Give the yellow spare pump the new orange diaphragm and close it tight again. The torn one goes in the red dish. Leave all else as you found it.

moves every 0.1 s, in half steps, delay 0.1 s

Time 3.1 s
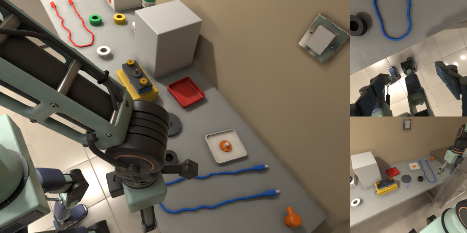C556 R498630285500600499533499405092e429507289

R494500617503558499460
R495500618503558499472
R496500616503558499500
R495500618503558499500
R494502616502558501500
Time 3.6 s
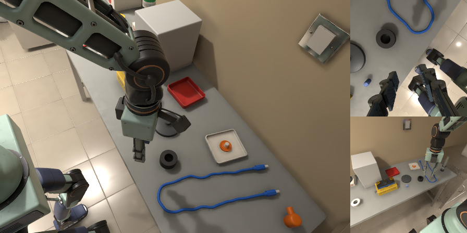C556 R497630317500600499479499402042e430507294

R497500614504558500500
R497500619504558500500
R495500618503558499500
R494502616503558499500
R495500614503556499500
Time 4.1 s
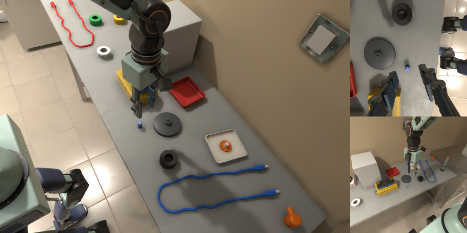C556 R495630349500600499431500427042e436510306

R495500614502556501500
R497500614503556499500
R496502601503550499500
R496504584503544499500
R500514551503534499500
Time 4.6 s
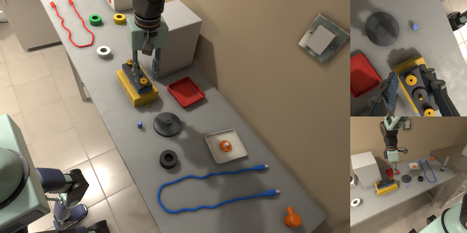C556 R494630379500600499405500469042e440516323

R500522523502524501500
R500516504502512501500
hold
hold
hold
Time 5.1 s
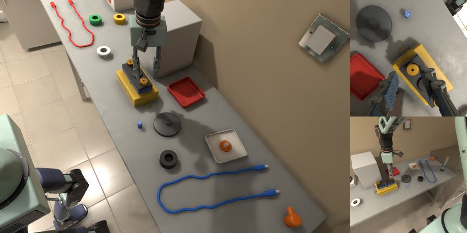C556 R494633384500600500401500484042e442519329

R492510505
R486520509
R487532506
R496538500
R500534500
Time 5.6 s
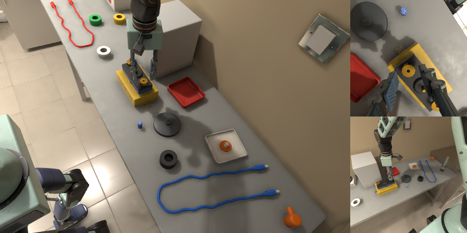C556 R491639385500600500401500484042e442520331

R500528500
R500514500
R501504498
hold
R500500500500498500460
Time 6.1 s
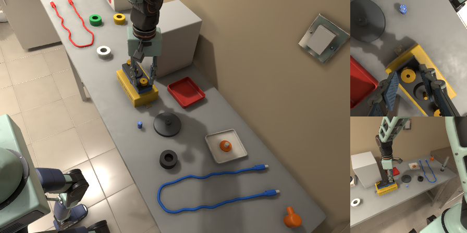C556 R491644385500600500401500484042e443522333

R502500501500498500460
R502500501500500500460
hold
hold
hold
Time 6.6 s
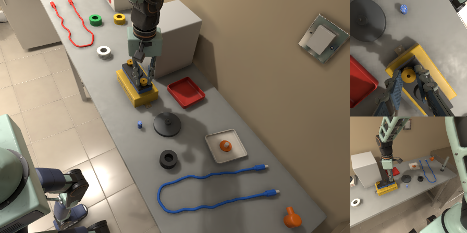C556 R491644385500600500401500483025e443522333

hold
hold
R500500500500454500500
R500500500498408499500
R500500500498390499500
R500500500500388500500
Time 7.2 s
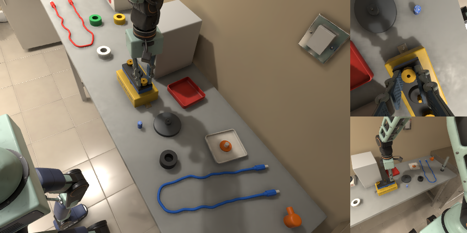C556 R492644385500600500413500451025e445522332

R500500500500390500500
R500500500499390502500
R499500502499388502500
R499500502497388501500
R498500499497390501500
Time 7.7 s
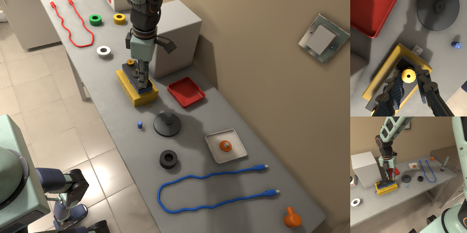C556 R492643385500600500509500400025e452522326

R498500499497388501500
R498500499497388501500
R500500500498390499500
R500500500498390499500
R500500500498390499500
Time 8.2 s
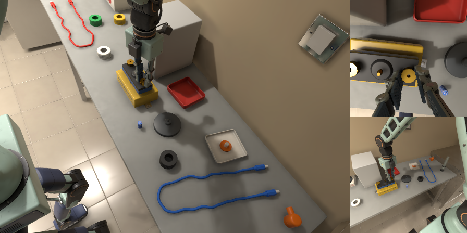C556 R492643385500600500591500459025e458523322

R500500500498388499500
R500500500498390499500
R500500500500390500500
R500500500500390500500
R499500502500390500500
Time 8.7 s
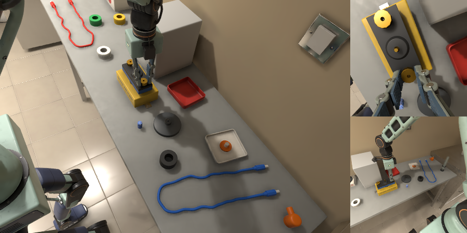C556 R491643385500600500581500559025e464524317

R499500502498390499500e534516479
R499500502498390499500
R499500502499388502500
R499500502499388502500
R499500502499388502500
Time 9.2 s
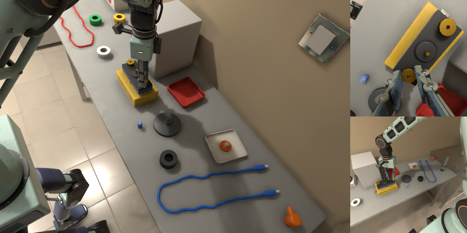C556 R491643385500600500500500600025e471528312

R499500502500390500500
R499500502500404500511
R499500502500482500500
R499500502500568500500
R499500502500606500500
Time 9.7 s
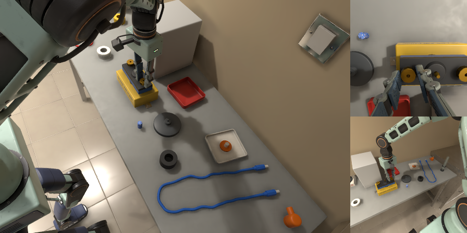C556 R492643385500600501431500573035e477532308

R500500500500614500500
R501500498500616500500
R500500500500614500500
R500500500500614500500
R500500500500614500500
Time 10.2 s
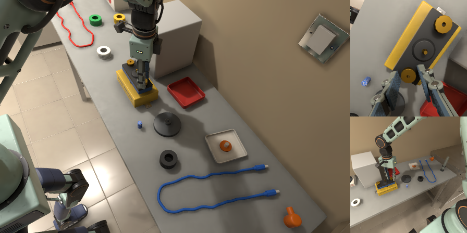C556 R491643385500600500529500596036e469526314

R500498500500614500500
R500500500500612500500
R500500500501614498500
R501500498501614498500
R498500499500612500500
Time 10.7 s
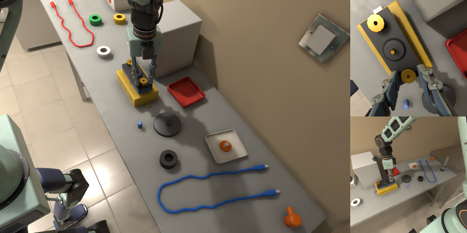C556 R492643385500600500598500520036e460523320

R500500500502612501500
R500500500500614500500
R500500500500614500500
R500500500500612500500e482496513
R501500498500614500500
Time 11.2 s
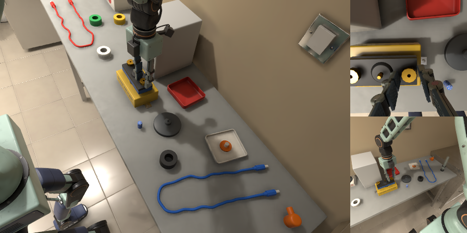C556 R491643385500600500564500423036e454522325

R501500498501612498500
R499498502501610498500
R498498499500614500500
R500500500500616500500
R500502500501612498500
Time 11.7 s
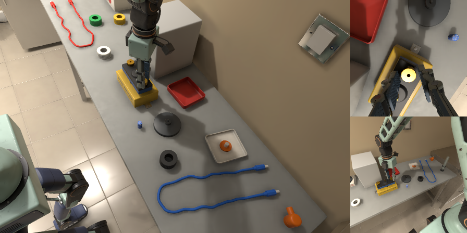C556 R491643385500600500463500407036e448521329

R500500500501612498500
R500500500501614498500
R500500500500604500482
R500500500500566500500
hold
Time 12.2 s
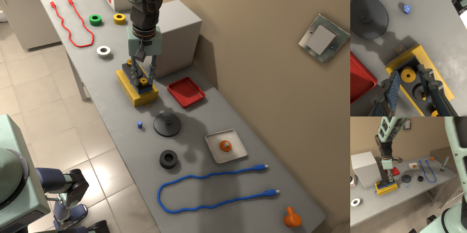C556 R491643385500600500401500487035e442522334

hold
hold
hold
R500500500500492500490
R500500500500452500500
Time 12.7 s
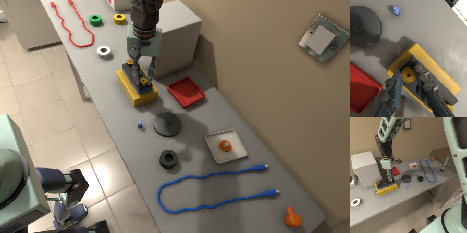C556 R491643385500600500400500496025e442522334

R500500500500410500500
R500500500500392500500
R500500500499386502500
R500500500499386502500
R500500500499386502500
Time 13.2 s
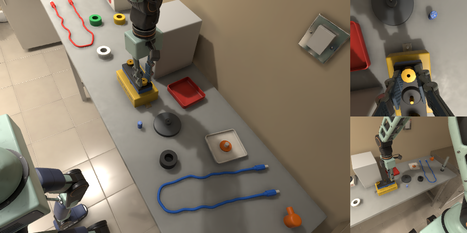C556 R491643385500600500440500420025e447521330

R500500500497388501500e529502481
R500500500497388501500
R500500500497386501500
R500500500497386501500
R500500500497388501500
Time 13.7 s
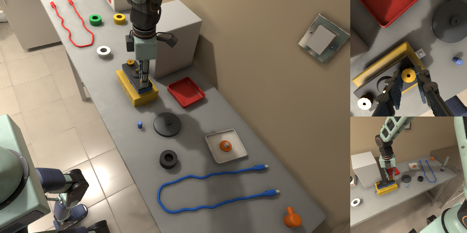C556 R491643385500600500532500405025e452521325

R500500500498388499500
R499500502500388500500
R499500502500386500500
R499500502498388499500
R499500502498386499500
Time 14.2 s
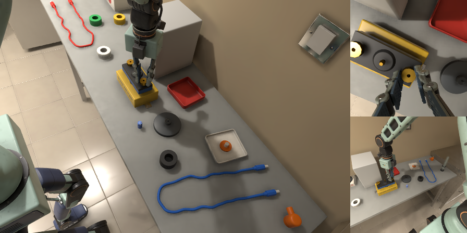C556 R492643385500600500599500483025e458523321

R499500502500388500500
R499500502499386502500
R499500502499388502500
R499500502499386502500
R499500502499386502500e536518478
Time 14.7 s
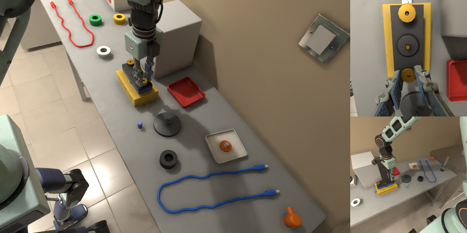C556 R492643385500600500562500579025e465525316

R499500502499386502500
R499500502500386500500
R499500502500388500500
R499500502500388500500
R499500502500394500500
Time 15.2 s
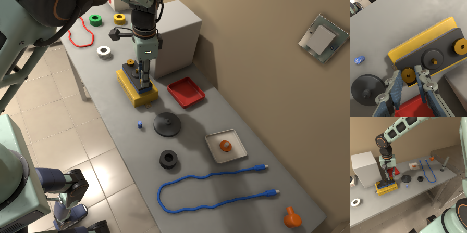C556 R492643385500600500460500592025e474529310

R499500502500434500500
hold
hold
hold
R499502502500548500511
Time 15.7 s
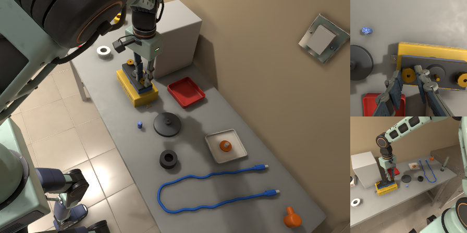C556 R492643385500600501420500560025e478532307

R499502502500596500500
R497502501500614500500
R500500500500614500500
R501500498500614500500
R500500500500612500500
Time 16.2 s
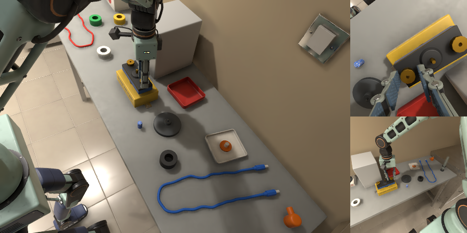C556 R491643385500600500498500600036e470527313

R500500500500612500500
R500500500500614500500
R501500498500612500500
R501500498500612500500e478492513
R500498500500614500500
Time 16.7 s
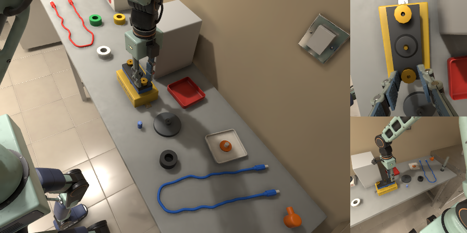C556 R491643385500600500580500559036e463524318

R500500500500614500500
R500500500501612498500
R500500500501614498500
R500500500500614500500
R500500500500614500500
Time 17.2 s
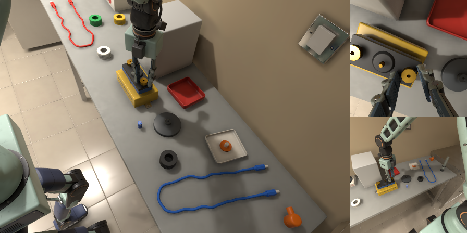C556 R491643385500600500585500448036e455522323

R500500500500614500500
R498500499501614498500
R500500500501612498500
R500500500502614501500
R500500500502612501500
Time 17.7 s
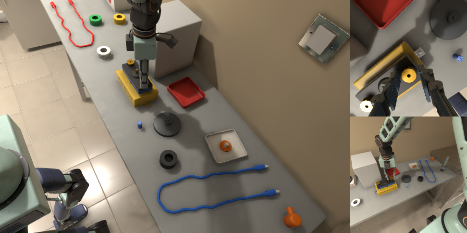C556 R491643385500600500494500400036e449522328

R501500498500614500500
R500500500501612498500
R500500500501614498500
R498498499500614500500e484500513
R500500500500606500482
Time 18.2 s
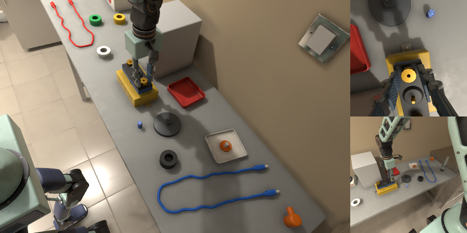C556 R491643385500600500409500458036e443522332

R502500501500564500500
R500500500500520500500
hold
hold
hold
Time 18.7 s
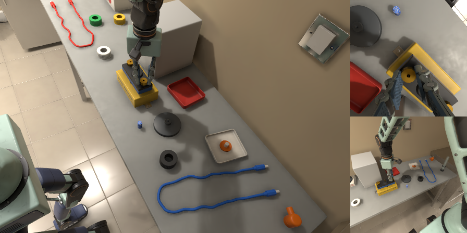C556 R491643385500600500400500496025e442522334

R500500500500492500490
R500500500500452500500
R500500500500410500500
R500500500500392500500
R500500500500388500500
